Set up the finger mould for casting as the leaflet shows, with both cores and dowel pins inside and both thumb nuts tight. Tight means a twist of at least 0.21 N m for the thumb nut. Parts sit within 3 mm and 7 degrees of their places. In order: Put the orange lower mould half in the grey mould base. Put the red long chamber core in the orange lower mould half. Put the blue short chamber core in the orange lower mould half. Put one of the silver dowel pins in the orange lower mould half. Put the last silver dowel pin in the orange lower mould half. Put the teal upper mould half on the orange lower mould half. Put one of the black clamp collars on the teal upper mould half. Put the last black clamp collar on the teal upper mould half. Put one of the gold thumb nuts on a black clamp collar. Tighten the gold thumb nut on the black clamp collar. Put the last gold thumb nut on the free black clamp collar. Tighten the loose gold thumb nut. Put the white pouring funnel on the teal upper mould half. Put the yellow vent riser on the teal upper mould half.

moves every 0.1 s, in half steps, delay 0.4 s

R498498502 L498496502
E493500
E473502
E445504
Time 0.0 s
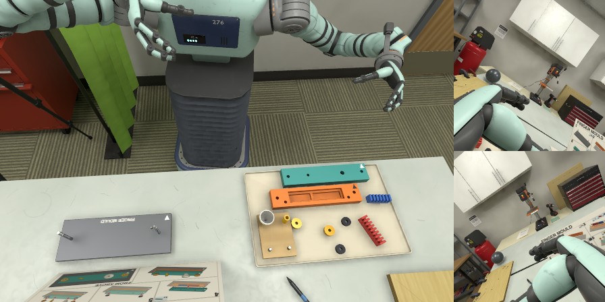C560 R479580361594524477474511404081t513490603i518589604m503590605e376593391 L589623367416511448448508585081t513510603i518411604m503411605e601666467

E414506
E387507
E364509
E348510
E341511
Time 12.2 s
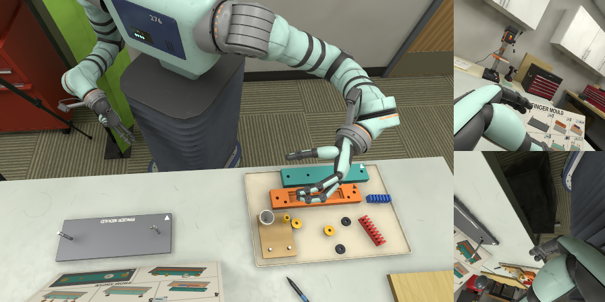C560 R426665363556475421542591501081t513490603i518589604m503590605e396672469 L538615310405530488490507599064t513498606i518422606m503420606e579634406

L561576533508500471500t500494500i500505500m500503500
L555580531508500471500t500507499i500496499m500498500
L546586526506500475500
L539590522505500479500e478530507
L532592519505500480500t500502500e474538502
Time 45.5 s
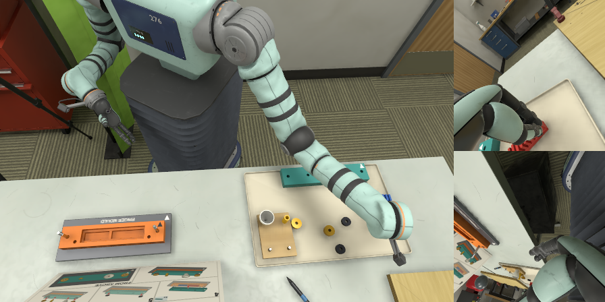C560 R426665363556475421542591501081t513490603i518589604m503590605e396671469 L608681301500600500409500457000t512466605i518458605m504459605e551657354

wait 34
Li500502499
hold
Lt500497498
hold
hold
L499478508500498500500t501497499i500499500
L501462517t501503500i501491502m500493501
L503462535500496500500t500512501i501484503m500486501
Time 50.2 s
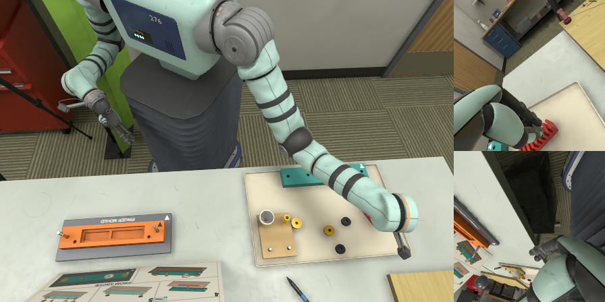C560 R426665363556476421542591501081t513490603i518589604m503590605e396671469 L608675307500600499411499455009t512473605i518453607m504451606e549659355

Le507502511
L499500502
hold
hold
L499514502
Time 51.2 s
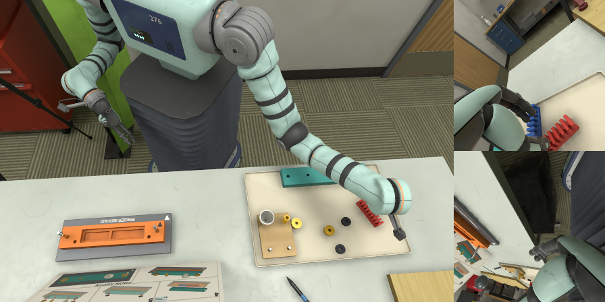C560 R426665363556475421542591501081t513490603i518589604m503590605e396672469 L610681314500600500412500453033t513483604i517437606m504438605e549662362

L499516504
L499510502
Le507498504
hold
hold
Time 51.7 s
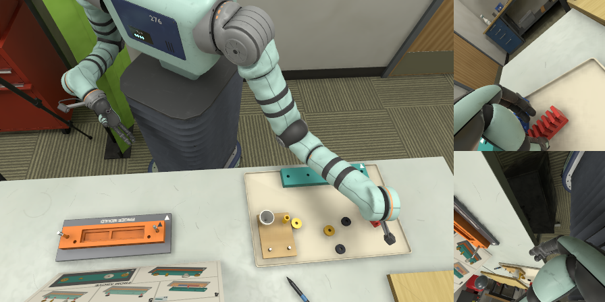C560 R426665363556476421542591501081t513490603i518589604m503590605e396672469 L610690314500600500412500453033t513483604i517437606m504438605e549663365

Lt500497500i500504500m500503500
Lt500495500i500507500m500505500
Lm500505500
Lt500496500i500507500m500505500
Lt500497500i500507499m500505500
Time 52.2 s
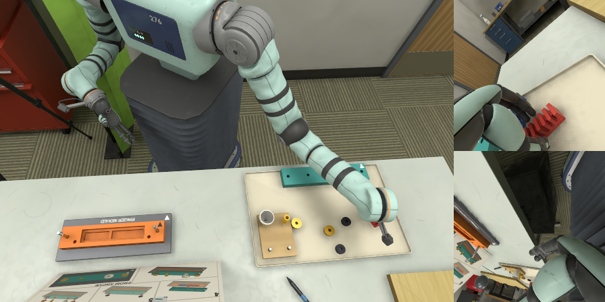C560 R426665363556476421542591501081t513490603i518589604m503590605e396672469 L610691314500600500412500453033t513483604i517437606m504438605e550663366

Lt500497500i500507499m500505500
Lt500496500i500506500m500505500
Lt500501500i501500500m500505500
Lt500499500i500502500m500501500
Lt500494499i500504498m500501499
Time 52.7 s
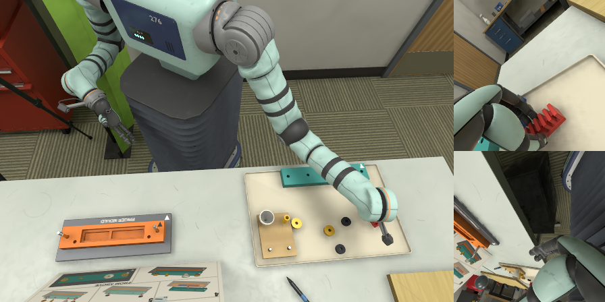C560 R426665363556476421542591501081t513490603i518589604m503590605e396672469 L610691314500600500412500453019t513478604i517447606m504445605e550663366

Lt501489498i500507498m500501499
Lt501487496i500507497m500503498
Lt501488497
L499490502t501488497i499508498m500504499
L499482502i499509497
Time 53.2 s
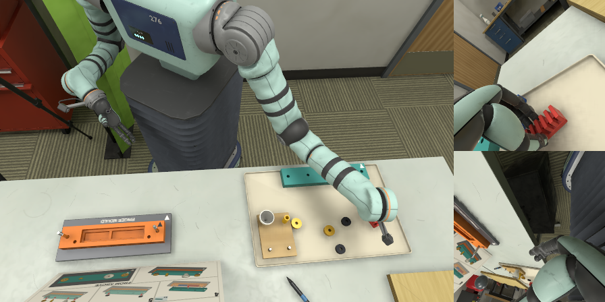C560 R426665363556476421542591501081t513490603i518589604m503590605e396672469 L610691314500600500412500453017t513478605i518449606m504448605e550663366

L499472502
L499464502
L499458502
L499460502
L499474502
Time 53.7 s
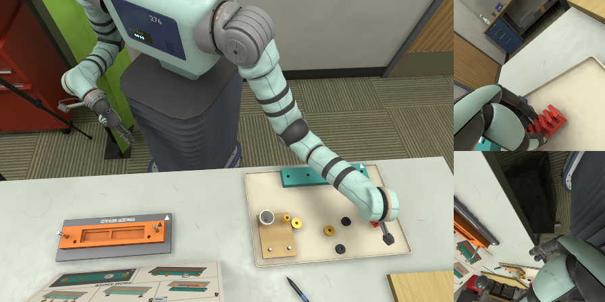C560 R426665363556476421542591501081t513490603i518589604m503590605e396672469 L610689314500600500412500453016t513477604i518449606m503448606e550663365

hold
hold
hold
L496478501500506500500
L491460497500514500500
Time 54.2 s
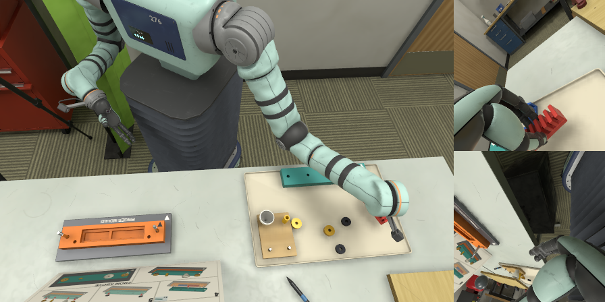C560 R426665363556476421542591501081t513490603i518589604m503590605e396672469 L610681314500600500412500453016t513477605i518450605m503448606e549662362

L478452490500522500500e501498498
L466450482500528500500
L458454475500532500500
L452462473500536500500
L450468473499536502500
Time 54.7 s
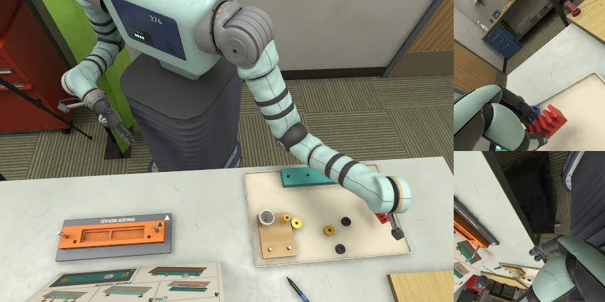C560 R426665363556476421542591501081t513490603i518589604m503590605e396672469 L607674313500600500407500462016t513477605i518450605m503448606e549662361

L452474473499536502500
L453476476502536501500e497502501
L453478476500536500500
L451480475499536502500
L451482477499536502500
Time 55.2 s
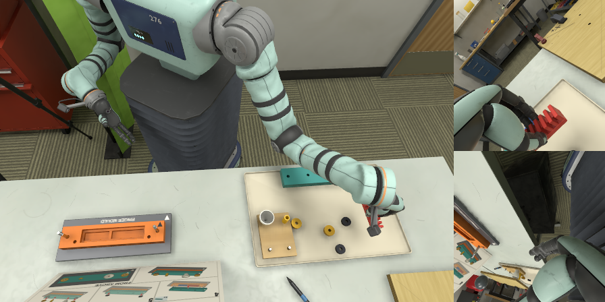C560 R426665363556476421542591501081t513490603i518589604m503590605e396672469 L594665305500600500400500495016t513477605i518450605m503448606e545663360

L451484477499536502500
L451484477499536502500
L450484479499536502500e500500500
L448486478499536502500e502498501
L446486479500536500500e497500495
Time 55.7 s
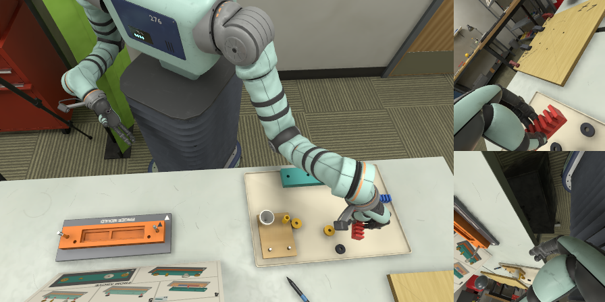C560 R426665363556476421542591501081t513490603i518589604m503590605e396672469 L581661298500600501404500529016t513477605i518450605m503448606e544664360

L442486478500536500500e494500492
L438488477499536502500e492500491
L434488477499536502500e489498488
L429488478499536502500e486500485
L421488477499536502500e481500481
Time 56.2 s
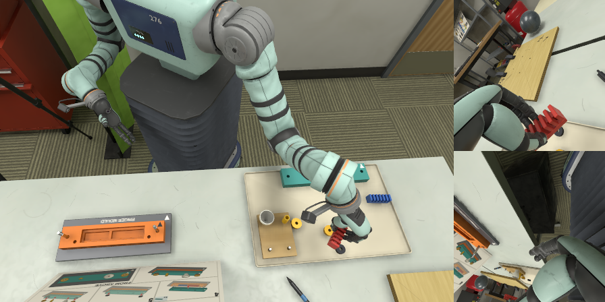C560 R426665363556476421542591501081t513490603i518589604m503590605e396672469 L566658291501600501420500560016t513477605i518450605m503449606e543664359

L413490477499534502500e475500479
L404490478499534502500e470500477
L399492480501532503500e464502475
L398492484502530501500
L396494490500526500500
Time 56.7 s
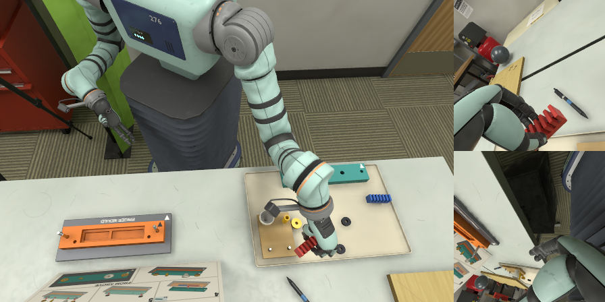C560 R426665363556476421542591501081t513490603i518589604m503590605e396672469 L545656284500600501445499584016t513477605i518450605m503449606e538664355

L394496494499522502500
L393498498499518502500
L394500502499516502500e449502487
L394502506499514502500e452502492
L395504511499512502500i499508498m500504498e449502495
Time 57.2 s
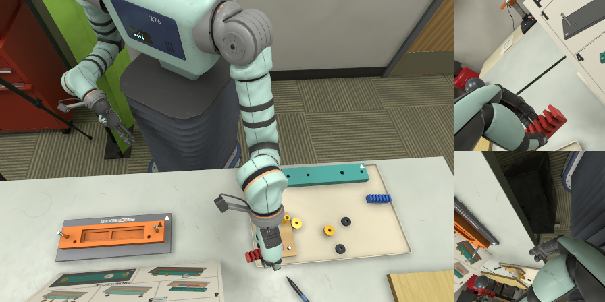C560 R426665363556476421542591501081t513490603i518589604m503590605e396672469 L517655280501600502469499595016t513477605i518450605m503449606e526665348

L396506515499510502500e450502498
L397508518500508500500e451500500
L398510520500508500500e453498501
L399512525501508503500e456498504
L400518527501506503500e458500505
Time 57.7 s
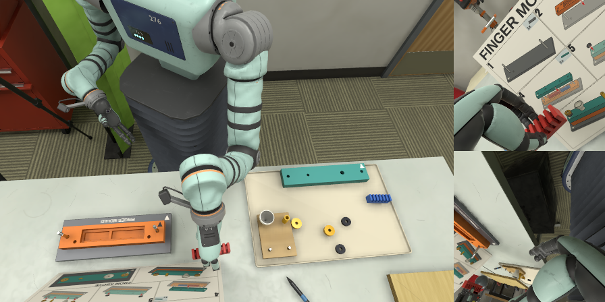C560 R426665363556475421542591501081t513490603i518589604m503590605e396672469 L487657282501600501481499598015t513477605i517449606m503449605e511665347

L401520530499506502500e460498505
L403524530e464498507
L407530532499504502500e469496504
L415538532e475496504
L427542528e482496502
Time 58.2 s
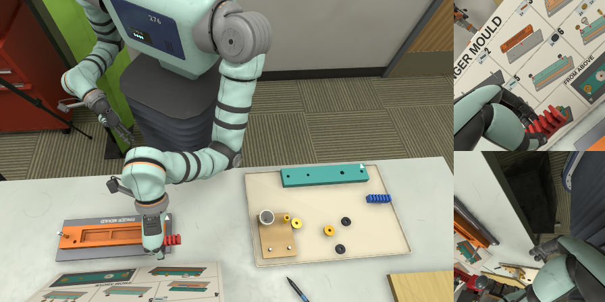C560 R426665363556475421542591501081t513490603i518589604m503590605e396672469 L458662288501600501488499599015t513477605i517449606m503449605e499665348

L446548522
L466550514502502501500
L485542508
L499532504
L502516501499500502500
